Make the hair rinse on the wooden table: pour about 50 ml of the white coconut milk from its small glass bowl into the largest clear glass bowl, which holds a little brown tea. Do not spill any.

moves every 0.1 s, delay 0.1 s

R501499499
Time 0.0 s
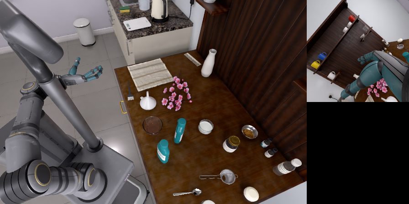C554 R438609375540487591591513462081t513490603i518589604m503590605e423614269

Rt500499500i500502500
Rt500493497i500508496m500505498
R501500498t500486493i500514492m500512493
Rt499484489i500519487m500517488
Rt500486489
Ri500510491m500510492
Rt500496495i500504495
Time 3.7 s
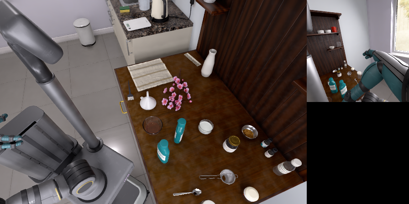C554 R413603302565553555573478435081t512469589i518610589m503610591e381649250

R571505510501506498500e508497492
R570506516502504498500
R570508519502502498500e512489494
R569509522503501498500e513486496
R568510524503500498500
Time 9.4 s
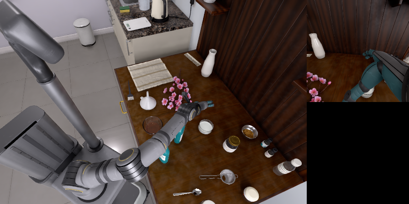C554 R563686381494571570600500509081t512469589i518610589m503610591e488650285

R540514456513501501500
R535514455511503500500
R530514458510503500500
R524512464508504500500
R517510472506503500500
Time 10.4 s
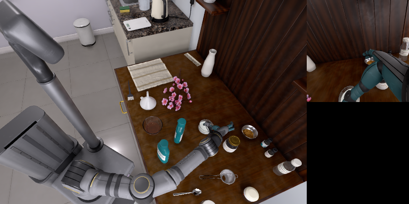C554 R583694358496554584600500504081t512469589i518610589m503610591e492670275

hold
hold
R498498500
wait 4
R500501499
R500506499e499507500
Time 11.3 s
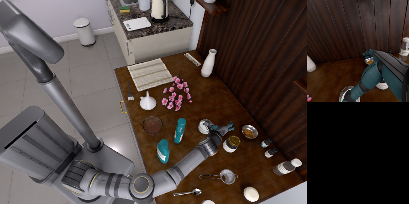C554 R583694358496555584600500504081t512469589i518610589m503610591e492670275

R499515499e500516500
R499524499e500525500
R499531499e500531499
R500533499e500532500
R500532499e500531500
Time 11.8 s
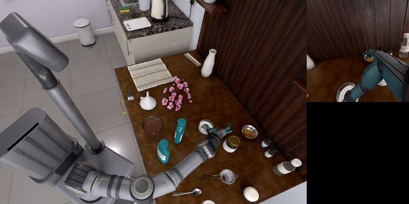C554 R583704358496554584600500504081t512469589i518610589m503610591e492679275

R500529499e500529500
R499525499e500525500
R499524499e500525500
R499523499e500525500
R500519499e499525500
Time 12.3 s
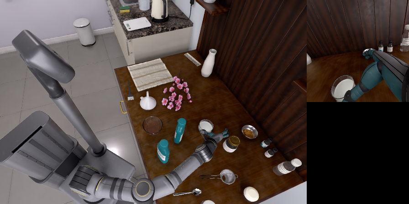C554 R583716358496555584600500504081t512469589i518610589m503610591e492691275

R500511499
hold
hold
hold
hold
R499503500
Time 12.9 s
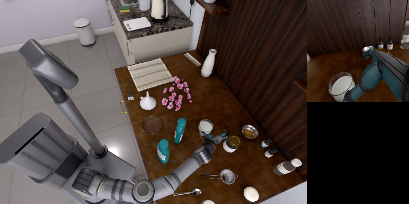C554 R583718358496555584600500504081t512469589i518610589m503610591e492695275

R499507501
R499515506
R499521511t500502502i500497502m500497502
R499527519i500498502m500499501
R498530525t500508505i500495504m500497501
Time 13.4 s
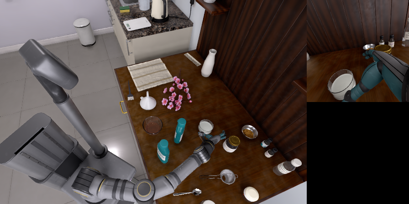C554 R583725362496554584600500504081t512470591i518608591m503609592e493698277

R498530528t500503503i500497503m500496503
R498527528t500503502i500497503m500496504
R499521524t500501501i500497503m500497504
R499516520t500501501i500496503m500496503
R500511515t500502502i500495504m500495504
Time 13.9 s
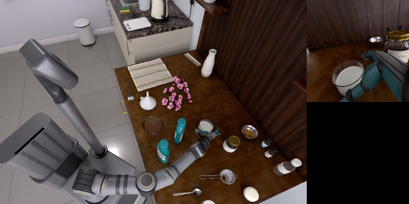C554 R582736373496554584600500504081t512475594i518603596m503604597e493704287

R499508510t500502502i500496503m500495503
R499504506t500503502i500497502
Rt500503502
Ri500497501
R500499499t501506502i500494502m500497501
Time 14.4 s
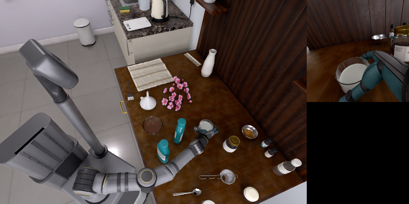C554 R582738376496554584600500504081t513480598i518596599m503599600e493705290

Rt500501500i500501500m500500501
Rt500503502i500499501m500499501
Rt500499500i500501500m500498501
Rt500502502i500495503m500494503
Rt500503502
Ri500495503m500496503
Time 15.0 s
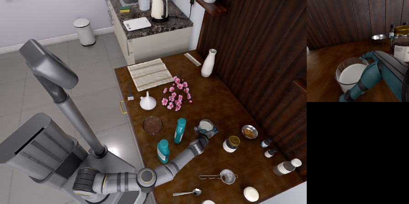C554 R582738375496554584600500504081t513483600i518594602m503594603e493705290

Rt500504502i500495503m500496503
Rt500506503m500495502
Ri501500500m500494501
Rt500503501i500501499m500494500
Rt501500500
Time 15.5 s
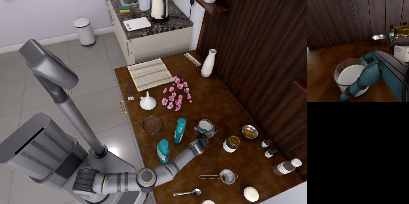C554 R582738375496554584600500504081t512488603i518592603m503587605e493705290

Rt500502501i500498501m500501500
Rt500515503i500491503m500496500
Rt500530504i499481504m500491500
Rt501540502i499475504m500486500
Rt501537502m500485501
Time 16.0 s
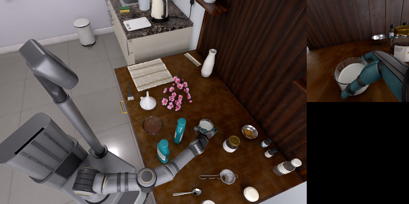C554 R582738375497554584600500504080t512494605i518588604m503587605e493705290

Rm500484501
hold
Rm500485500
hold
hold
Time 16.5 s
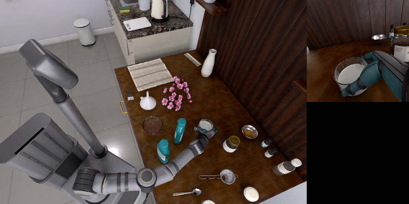C554 R582738375497555584600500504080t512493604i518587604m503586606e493705290

R500496499
R500490499
R499480499
R498470499
R497458499
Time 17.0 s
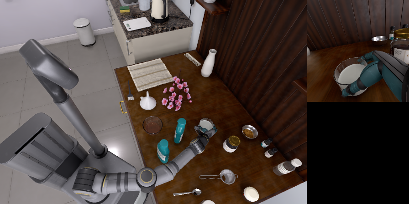C554 R582733376496555584600500504080t512493604i518587604m503586605e493702289

R497448498500501500500
R494440498
R490436497500502500500e494457492
R484435498501504500500
R479435498500506500500
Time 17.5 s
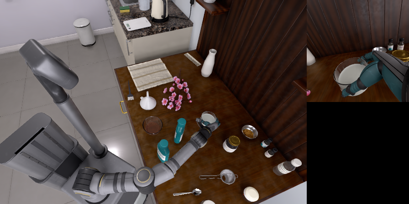C554 R579710375498555584600500502080t512493604i518587604m503586605e492687286

R471439502500508500500
R464443505500510500500
R455451510500514500500
R449459513500517500500e440423525
R446468516500520500500
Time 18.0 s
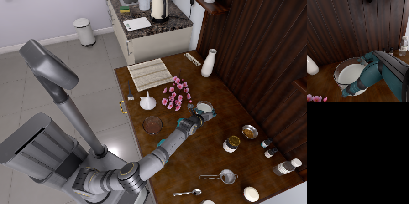C554 R565688378512555583599500486080t512493604i517587604m503586605e477659286

R445473516501522500500
R446480515501523500500
R447486514501523500500
R448494512501523500500
R448500510501523500500
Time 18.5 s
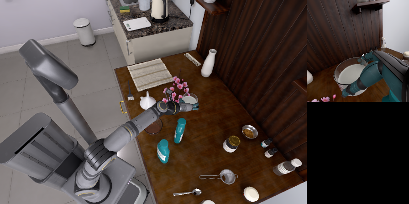C554 R543681383537555575590500455080t512493604i517587604m503586605e453643298

R447506507500523500500
R446512504500523500500
R444520499500522500500
R444527494500521500500
R445533489500519500500
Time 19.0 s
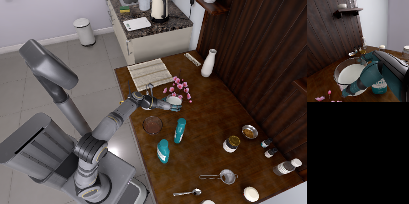C554 R522687383560554559571500429080t512493604i517587604m503586605e447641303

R447537486500518501500
R450541482500515501500
R452543480499512501500
R456543479499509501500
R460541480499507501500
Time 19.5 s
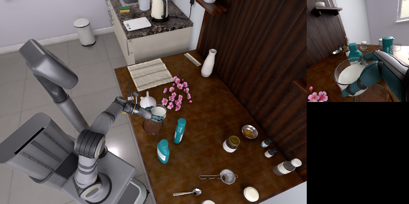C554 R502703375571554546554500416080t512493604i517587604m503586605e445642307

R466536482
R473530484500503501500
R481521488t502533501i499479503
R488513492
R494507496
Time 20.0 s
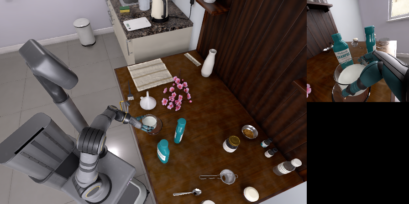C554 R491715369572554543551500414080t512493604i517587604m503585605e446643310

hold
hold
hold
hold
hold
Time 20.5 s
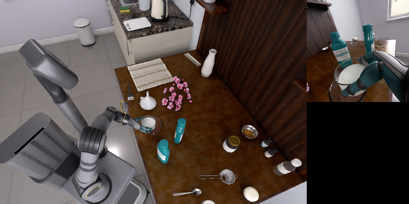C554 R490716369572555542551500414080t512493604i517587604m503585605e446643310

hold
R501499498
hold
hold
hold
